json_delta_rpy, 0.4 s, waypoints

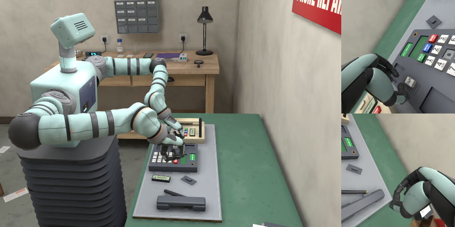R 495 -360 214, 0 0 -100, 91 42 0, 0, tips 15 33 90, 16 42 91, 6 37 57. L 465 2 72, 0 0 -100, -95 30 0, 8, tips 14 -25 89, 15 -54 90, 5 -36 62. Base. Camera 577 -1141 756, -10 90 -43, 99 10 -3

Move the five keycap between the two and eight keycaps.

{"right": {"position": {"x": 0.0, "y": 0.2, "z": 0.0}, "rotation": {"roll": -0.1, "pitch": 0.0, "yaw": 0.0}, "thumb": {"thumb_x": 0.0, "thumb_y": 2.1, "thumb_z": -0.5}, "index": {"index_x": 0.8, "index_y": -2.0, "index_z": -1.2}, "middle": {"middle_x": 0.0, "middle_y": 0.0, "middle_z": 0.1}}, "left": {"position": {"x": 4.4, "y": -2.1, "z": 0.1}, "rotation": {"roll": -0.3, "pitch": -0.1, "yaw": -36.3}, "grip": 0.14, "thumb": {"thumb_x": 0.1, "thumb_y": 2.4, "thumb_z": 1.0}, "index": {"index_x": 0.1, "index_y": -2.5, "index_z": 1.0}, "middle": {"middle_x": 0.0, "middle_y": 0.0, "middle_z": 0.9}}, "base": {"forward": 0.2, "left": 0.1, "turn_left": 0.0}}
